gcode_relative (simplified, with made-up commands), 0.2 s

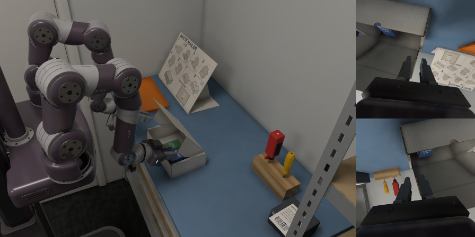R 411 -122 153, 85 16 -50, -13 99 8, 26. L 413 117 150, 84 -17 -51, 15 98 -8, 26. Base. Camera 60 -840 956, 36 69 -63, 89 -46 1

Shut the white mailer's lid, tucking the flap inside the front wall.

T2 G91 G1 X-1.2 Y0.5 Z0.3
